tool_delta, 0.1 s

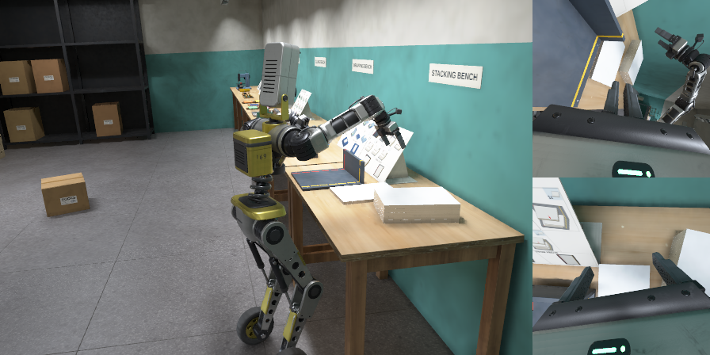R 591 461 1909, 48 86 14, 38 -7 -92, 104. L 237 452 2137, 65 46 -61, 18 -87 -46, 10. Base. Camera 700, -1 30 95, 100 4 0

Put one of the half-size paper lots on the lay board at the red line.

R484496549498499508499 L491494520500498502505 B500500500
